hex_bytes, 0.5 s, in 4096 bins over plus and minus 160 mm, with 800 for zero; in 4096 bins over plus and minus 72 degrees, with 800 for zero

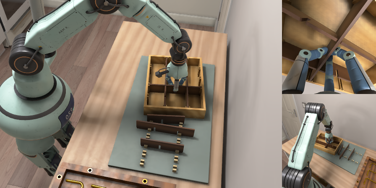R 150 972 944, 0 100 -1, 8 1 100, 0, tips 0 -11 145, 5 4 145, -5 4 145. Base. Camera 1024, 0 73 68, 100 0 0

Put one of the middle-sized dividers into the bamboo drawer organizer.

80380181F800800800FB68006F48C89208B49596D98B495F800800800
